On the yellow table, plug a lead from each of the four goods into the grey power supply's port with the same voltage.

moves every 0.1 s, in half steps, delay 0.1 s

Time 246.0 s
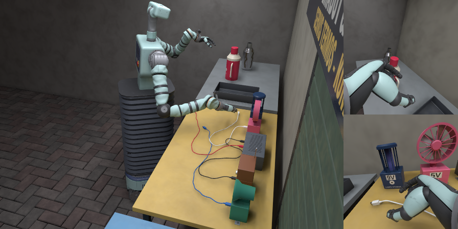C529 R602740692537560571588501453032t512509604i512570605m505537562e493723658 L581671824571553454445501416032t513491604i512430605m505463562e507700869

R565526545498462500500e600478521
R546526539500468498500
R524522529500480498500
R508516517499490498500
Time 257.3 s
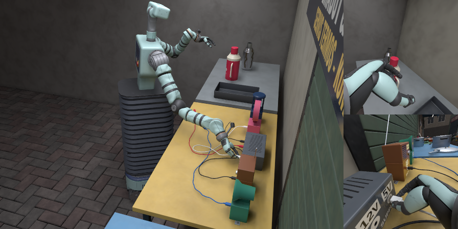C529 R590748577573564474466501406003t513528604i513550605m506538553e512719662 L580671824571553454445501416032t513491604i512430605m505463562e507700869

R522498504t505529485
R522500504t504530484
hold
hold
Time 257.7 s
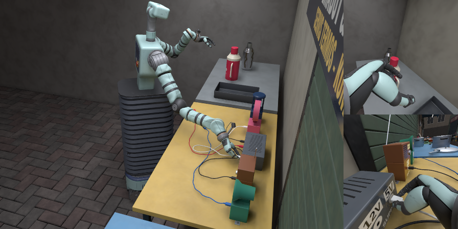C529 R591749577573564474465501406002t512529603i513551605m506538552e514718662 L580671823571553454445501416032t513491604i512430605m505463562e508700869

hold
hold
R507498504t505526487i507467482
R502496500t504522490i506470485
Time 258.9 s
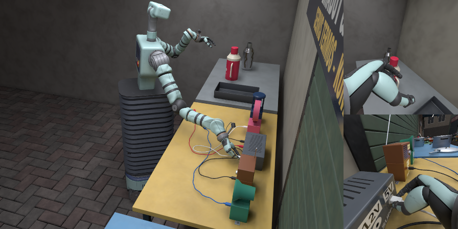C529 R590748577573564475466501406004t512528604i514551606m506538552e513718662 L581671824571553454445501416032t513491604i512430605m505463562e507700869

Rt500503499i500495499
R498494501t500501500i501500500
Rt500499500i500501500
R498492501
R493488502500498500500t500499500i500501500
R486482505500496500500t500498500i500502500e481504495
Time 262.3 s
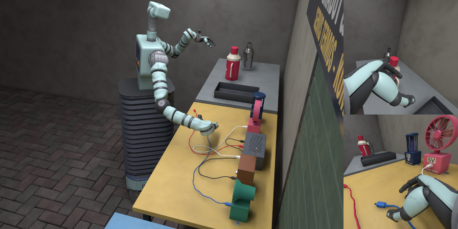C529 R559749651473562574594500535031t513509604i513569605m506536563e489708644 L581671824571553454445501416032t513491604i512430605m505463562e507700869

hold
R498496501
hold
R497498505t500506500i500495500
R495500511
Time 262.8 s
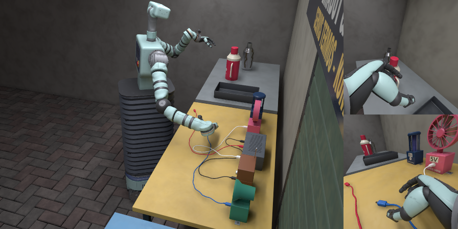C529 R559749651471562573593500537031t513509604i513569605m506536563e489708644 L581671824571553454445501416032t513491604i512430605m505463562e507700869

R491504518498502500500i500495500
R487508528t500504500i500495500
R486512531500502500500t500504500i500495500
R488514532i500495500
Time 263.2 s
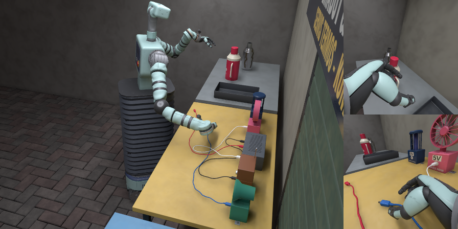C529 R558751655472563573593500536022t513515604i513563605m506536563e485710645 L581671824571553454445501416032t513491604i512430605m505463562e507700869

R489516528500502500500t500503500i500495500
R490514522t500503500i500495500
R492510515t500503500i500495500
R496506509t500503500i500495500
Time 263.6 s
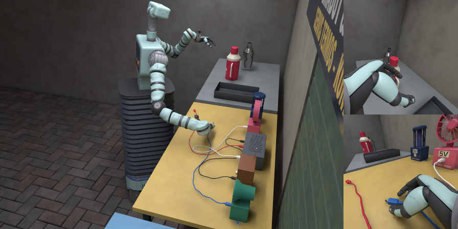C529 R556755661473562573594500535015t513519604i513557605m506536563e481714648 L581671824571553454445501416032t513491604i512430605m505463562e507700869

R497502505t500503500i500495500
Rt499504500i500495500
Ri500495500
Rt500504500i501494500
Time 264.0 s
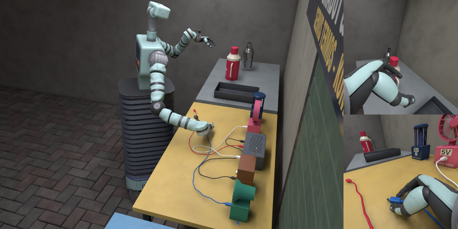C529 R555756662473562573594500535009t513522604i513551606m506536563e481714648 L581671824571553454445501416032t513491604i512430605m505463562e507700869

Rt500504500i501494500
Rt500502500
Rt500505498i501493497m500500499
Rt501511496i502488494m500500497
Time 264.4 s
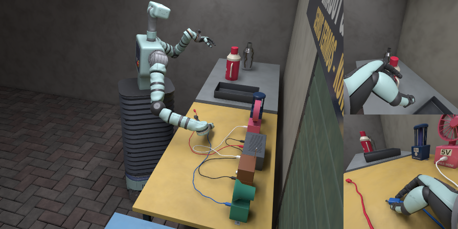C529 R555756662473562573594500535005t513524605i514547606m506536563e481714648 L581671824571553454445501416032t513491604i512430605m505463562e507700869

Rt501514496i502487494
Rt500510498i501492497m500500497
R498494501500502500500t500508498i501494498m500500497
R498484500500508500500
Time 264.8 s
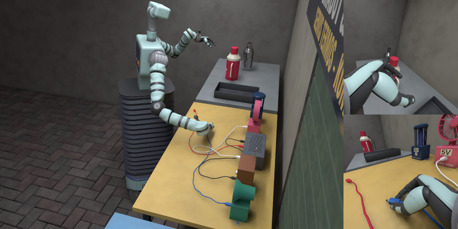C529 R555756662473562573594500535003t513525604i514546605m506536559e481714648 L581671824571553454445501416032t513491604i512430605m505463562e507700869

R497472495500514500500t501508498i501492497m500500497e475500502
R498462483500526500500
R502458469500538500500
R504460460500546500500m500500498
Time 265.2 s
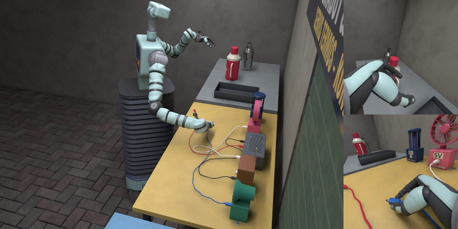C529 R556751660482563576597500523004t513525604i514546605m506536556e475714648 L581671824571553454445501416032t513491604i512430605m505463562e507700869

R504464452500550498500m500500498
R506468446500552498500t501510497i502491496
R508474444502552499500t501512497i502489496m500501498
R508478444500552500500t501514496i502487495
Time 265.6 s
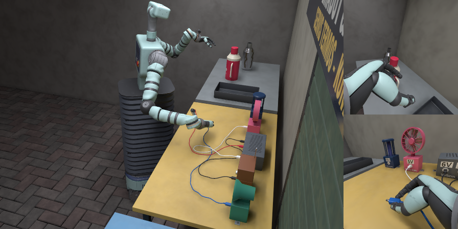C529 R558744649511562577599500486004t513525604i514546605m506536554e465713649 L581671824571553454445501416032t513491604i512430605m505463562e507700869

R508478444500552500500t502515495i503485494e472506513
R508480444500552498500t502517494i503483492
R508486446500552500500i501482492
R508488444500552500500t504518494i497482491
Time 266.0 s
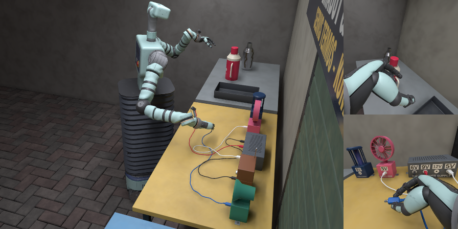C529 R561740636540562567586500448002t512527604i521545605m506537553e459714652 L581671824571553454445500416032t513491604i512430605m505463562e508701869

R510492445498550500500t506518494
R510496445498552500500i503482492e505520520
R510500445500552498500e519536532
R511502447500552498500e535548540
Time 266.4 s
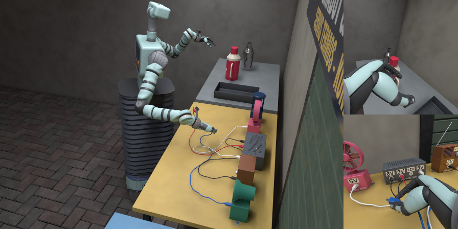C529 R564738622563562546559500419003t514526604i514546605m506537553e457715654 L581671824571553454445501416032t513491604i512430605m505463562e507700869

R514506446500552500500
R516508446498554501500
R520512447500554502500
R523514450500554500500
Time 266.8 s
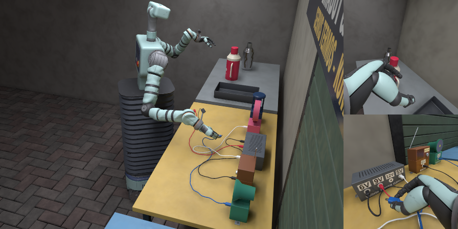C529 R568739609577561519524500403003t515526604i516546606m506537553e468726663 L581671824571553454445501416032t513491604i512430605m505463562e507700869

R526516455500554502500
R533520461500552502500
R541522469500550502500
R542522480500544502500
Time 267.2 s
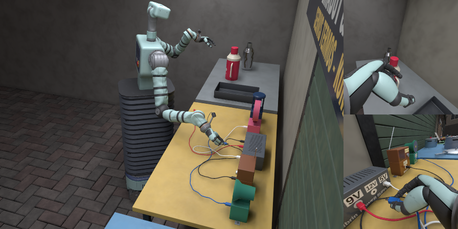C529 R574743597578561488484500401003t515526604i516546606m506537553e490733675 L581671824571553454445501416032t513491604i512430605m505463562e507700869

R538518487500536502500
R528512495500524502500
R518506501500514500500
R510500502t502516494i501484493
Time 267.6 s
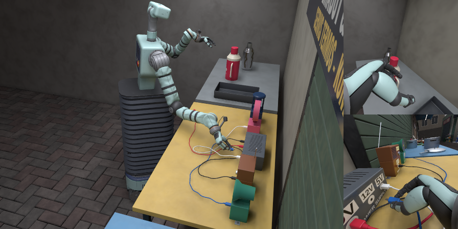C529 R582748592572561468459500409003t515526604i516546606m506537553e509731682 L581671824571553454445500416032t513491604i512430605m505463562e507700869

Rt501510497i499490496
Rt501508497i500492497
Rt500509498
R500498500500500502500
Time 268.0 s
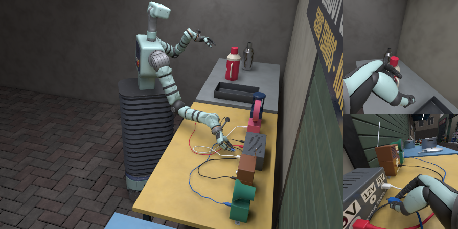C529 R583748592571561466457500410004t515525604i514546605m506537553e512730682 L581671824571553454445501416032t513491604i512430605m505463562e507700869

R511498497501496502500
R522496493501494504500
R527496490501494504500
R527496490501494502500
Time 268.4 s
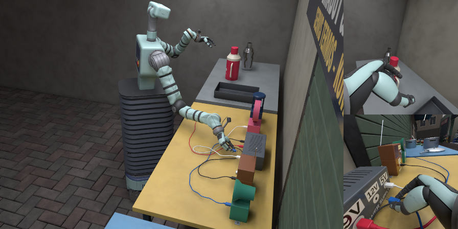C529 R586748591571563468459500409004t515525605i514546605m506537553e513729680 L581671824571553454445501416032t513491604i512430605m505463562e507700869

R520494493
R511496497500498500500
R507496498
R507496498
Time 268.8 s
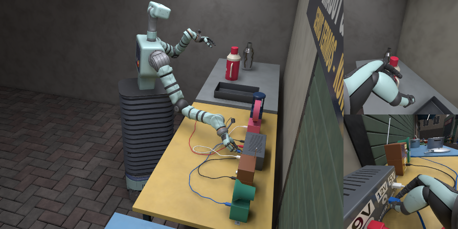C529 R591749589571564470461500408004t515525605i514546605m506537553e517726677 L581671824571553454445501416032t513491604i512430605m505463562e507700869

R507494498
R507496498t500510497i502491497
R508498500t501512496i502489496
R510498502t501514496i502487495
